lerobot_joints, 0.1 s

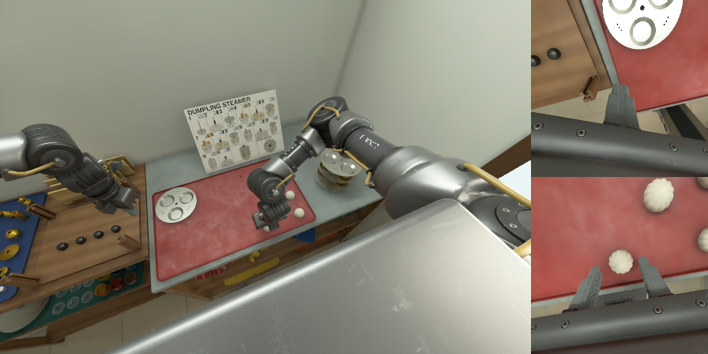R joints 74 15 -119 118 -69 -40 12, 376 -138 61, 21 0 -98, 0 -100 0, 52. L joints 96 34 -116 99 -67 1 -55, 521 268 187, 0 0 -100, -50 -87 0, 0. Torso joints 860. Base. Head -22 54. Camera 118 -26 746, 54 -22 -81, -37 -93 0
{"right_j1.pos": 74.2, "right_j2.pos": 15.3, "right_j3.pos": -119.4, "right_j4.pos": 117.7, "right_j5.pos": -69.2, "right_j6.pos": -40.4, "right_j7.pos": 12.0, "right_grip.pos": 48, "left_j1.pos": 95.5, "left_j2.pos": 33.7, "left_j3.pos": -115.9, "left_j4.pos": 99.4, "left_j5.pos": -66.7, "left_j6.pos": 1.2, "left_j7.pos": -55.1, "left_grip.pos": 0, "t1.pos": 860.5, "forward.pos": 0.0, "left.pos": 0.0, "turn_left.pos": 0.0, "pan.pos": -21.9, "tilt.pos": 54.3}

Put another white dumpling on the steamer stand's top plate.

{"right_j1.pos": 72.1, "right_j2.pos": 15.7, "right_j3.pos": -120.2, "right_j4.pos": 114.2, "right_j5.pos": -65.9, "right_j6.pos": -41.5, "right_j7.pos": 7.4, "right_grip.pos": 48, "left_j1.pos": 95.5, "left_j2.pos": 33.7, "left_j3.pos": -115.9, "left_j4.pos": 99.4, "left_j5.pos": -66.7, "left_j6.pos": 1.2, "left_j7.pos": -55.2, "left_grip.pos": 0, "t1.pos": 860.1, "forward.pos": -0.2, "left.pos": -0.1, "turn_left.pos": 0.0, "pan.pos": -22.0, "tilt.pos": 54.3}
